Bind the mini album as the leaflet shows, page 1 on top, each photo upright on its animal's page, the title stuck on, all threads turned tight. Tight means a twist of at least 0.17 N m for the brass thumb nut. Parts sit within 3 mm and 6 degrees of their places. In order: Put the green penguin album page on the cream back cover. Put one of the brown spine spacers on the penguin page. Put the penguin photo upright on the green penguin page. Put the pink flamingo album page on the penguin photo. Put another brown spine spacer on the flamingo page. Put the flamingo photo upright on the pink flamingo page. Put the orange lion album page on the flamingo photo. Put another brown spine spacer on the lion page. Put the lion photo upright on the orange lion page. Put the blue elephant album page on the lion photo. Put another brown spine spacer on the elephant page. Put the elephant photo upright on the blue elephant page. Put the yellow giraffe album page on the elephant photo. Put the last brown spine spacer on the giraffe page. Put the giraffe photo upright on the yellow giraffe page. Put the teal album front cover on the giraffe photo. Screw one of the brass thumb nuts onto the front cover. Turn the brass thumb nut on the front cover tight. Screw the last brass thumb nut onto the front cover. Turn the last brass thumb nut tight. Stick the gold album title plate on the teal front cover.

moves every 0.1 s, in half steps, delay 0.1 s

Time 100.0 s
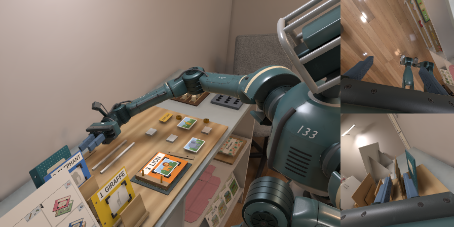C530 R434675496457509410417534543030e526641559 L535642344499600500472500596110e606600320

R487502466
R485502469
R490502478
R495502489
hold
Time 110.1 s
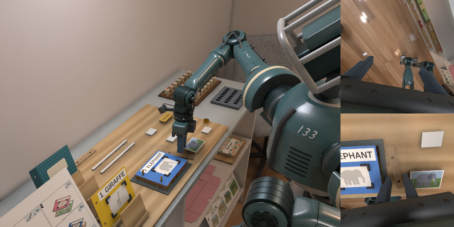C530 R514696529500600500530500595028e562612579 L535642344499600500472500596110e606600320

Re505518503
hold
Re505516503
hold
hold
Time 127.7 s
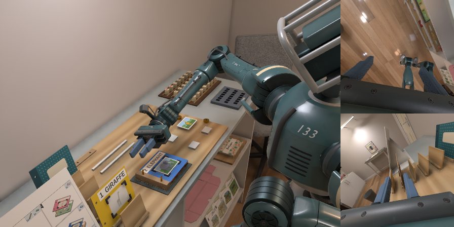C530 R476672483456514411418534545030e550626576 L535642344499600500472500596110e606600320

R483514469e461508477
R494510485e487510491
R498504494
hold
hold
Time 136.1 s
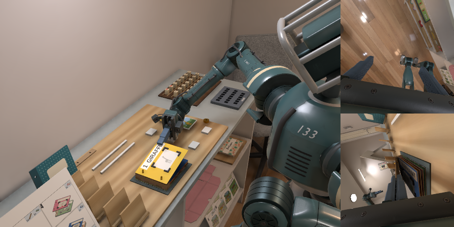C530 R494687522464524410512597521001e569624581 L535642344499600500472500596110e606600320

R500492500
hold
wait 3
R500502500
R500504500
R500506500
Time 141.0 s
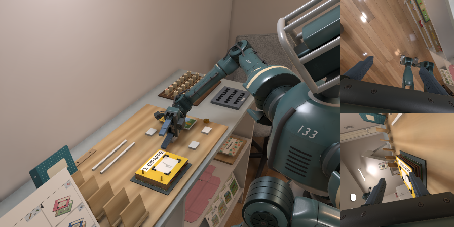C530 R496686527464524410511597521056e572622581 L535642344499600500472500596110e606600320

R457466503525478514500
R427498497539464523500
R413512492544460525500
R411518491547460527500
R411520491547460529500
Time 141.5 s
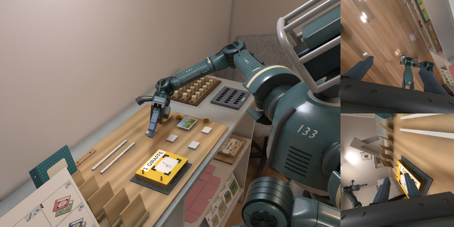C530 R483680528480544412489588546034e562623580 L535643344499600500472500596110e606600320

R409520494545460529500
R408520496545460527500
R408520496547462527500
R406520496547460529500e406498434
R406518498547460529500
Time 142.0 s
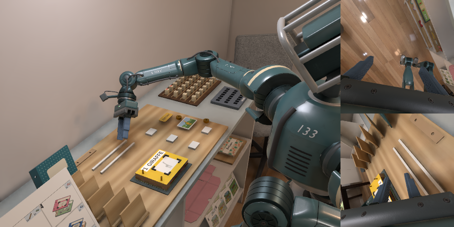C530 R458685527495575434447554566034e534629568 L535642344499600500472500596110e606600320

R404516499547460527500
R406520498547460527500
R411526499544464525500
R425530500535470522500
R459532501520482513500
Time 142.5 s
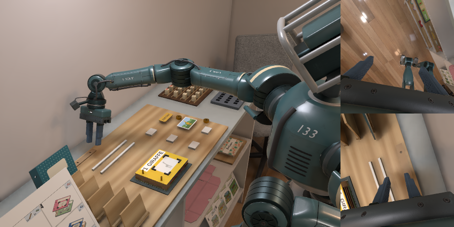C530 R432691526492595469416510553034e512628544 L535642344499600500472500596110e606600320

R486528502
R497518505503500503500
R498506501
hold
hold
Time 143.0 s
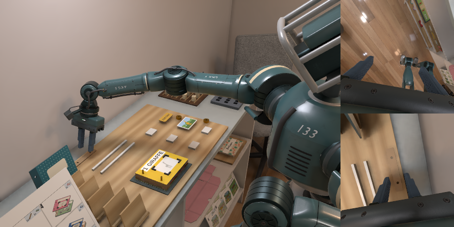C530 R427696526488597477412500547034e508631537 L535642344499600500472500596110e606600320

R501506498500498500494
R503514497
R505522495
R503524497
R502522499
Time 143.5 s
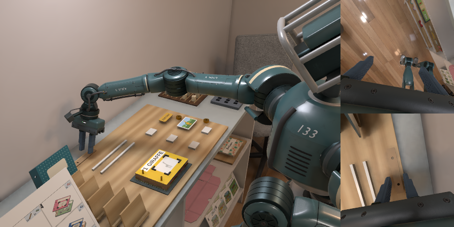C530 R427699525488597477411500546028e508632537 L535642344499600500472500596110e606600320

R500516500
R500508500
R500504500
hold
R500500500500500500472
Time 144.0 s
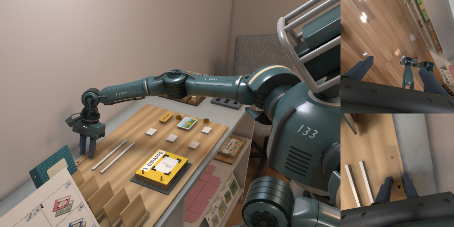C530 R428703525488597477411500546028e508634536 L535642344499600500472500596110e606600320

hold
hold
hold
hold
hold
R500486500
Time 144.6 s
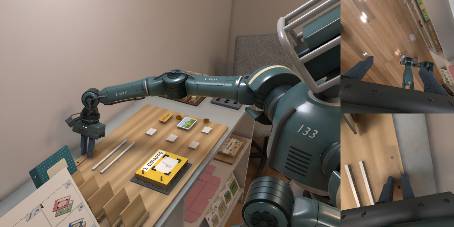C530 R428703525488597477411500546018e508634536 L535642344499600500472500596110e606600320

R502468499
R507444496500504500500
R516428490500512500500
R534444480499524498500
R550474470499534498500
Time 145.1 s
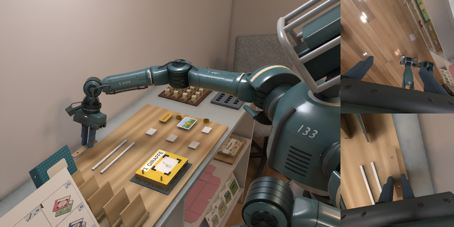C530 R430690524486597479415499552018e511627543 L535642344499600500472500596110e606600320

R557488464498540501500e542474557 Le498500501
R567492457498548501500
R581494449498556499500
R593498444499562498500
R596500441499566498500
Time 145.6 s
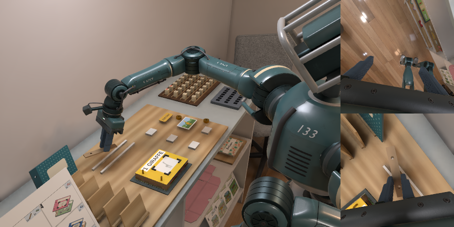C530 R449687512478597487447500585018e523621558 L535642344499600500472500596110e606600320

R596500441499568498500
R596498443499568498500
R597498445499568498500
R598498442499568498500e478486479
R595500445499564498500
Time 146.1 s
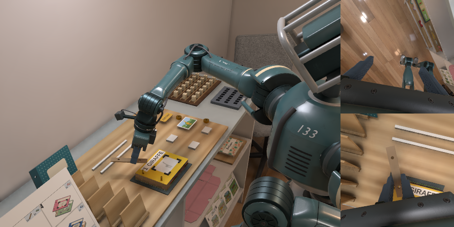C530 R476686497474597502509500600018e526620561 L535642344499600500472500596110e606600320

R586502452499560498500
R563512464499544498500
R532520481499522498500
R511520493499508498500
hold
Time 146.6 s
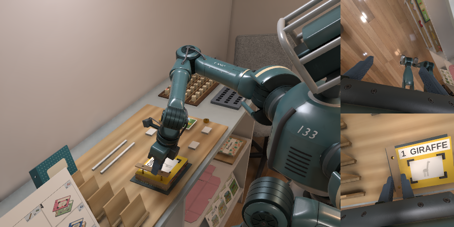C530 R492689487477597512546500589018e518619553 L535642344499600500472500596110e606600320

R500502500
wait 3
R498502501
R498506501
R499508502
R499510502
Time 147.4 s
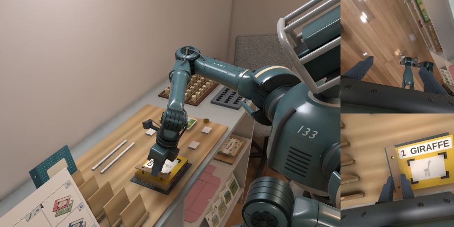C530 R492690487477597512546500589018e518619553 L535642344499600500472500596110e606600320

R500510500
R500508500
R500508500
R501508502
R500506500
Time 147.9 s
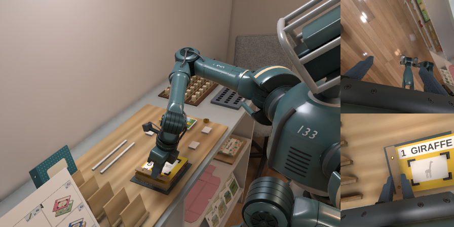C530 R492693487477597512546500589018e517620552 L535642344499600500472500596110e606600320

R500504500
R499504498
R499502498
hold
R502500499
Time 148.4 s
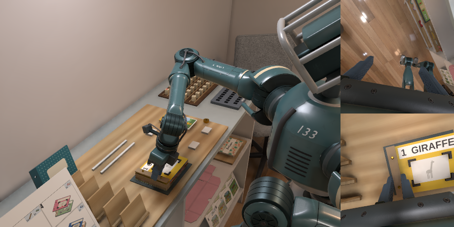C530 R492694487477597512546500589018e517621552 L535642344499600500472500596110e606600320

hold
R501502502
R501504502
R500506500
R500508500
